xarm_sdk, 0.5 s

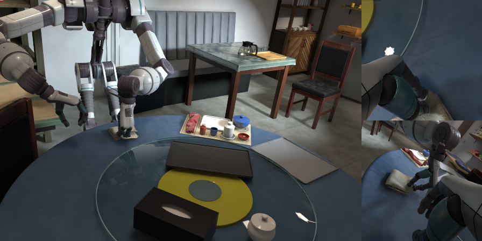R 742 -350 140, 3 14 -99, 20 97 15, 36, tips 21 30 153, 30 86 154, 6 86 154. L 741 -124 44, -48 0 -88, -88 8 48, 0, tips 22 -44 154, 31 -64 155, 6 -61 154. Base. Camera 2048 -608 794, -76 48 -43, 49 86 9
right.set_servo_cartesian([742.1, -349.9, 139.9, 171.7, -0.2, 168.3])
right.set_gripper_position(255)
right.move_thumb(20.7, 30.1, 153.0)
right.move_index(30.1, 86.4, 154.2)
right.move_middle(5.9, 86.0, 154.1)
left.set_servo_cartesian([741.4, -123.6, 43.7, 151.6, -2.5, -94.1])
left.set_gripper_position(0)
left.move_thumb(21.9, -44.3, 154.2)
left.move_index(30.8, -64.2, 155.4)
left.move_middle(5.7, -61.0, 153.7)
base.move(0.0, 0.0, 0.0)

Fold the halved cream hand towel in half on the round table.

right.set_servo_cartesian([742.1, -350.0, 139.8, 171.6, -0.2, 168.3])
right.set_gripper_position(257)
right.move_thumb(20.9, 29.8, 153.0)
right.move_middle(5.9, 86.2, 154.2)
left.set_servo_cartesian([744.6, -134.0, 43.0, 151.7, -2.5, -94.1])
left.move_thumb(22.7, -63.7, 148.1)
left.move_index(29.3, -50.6, 150.5)
left.move_middle(6.0, -57.9, 152.2)
base.move(0.1, 0.2, 0.0)
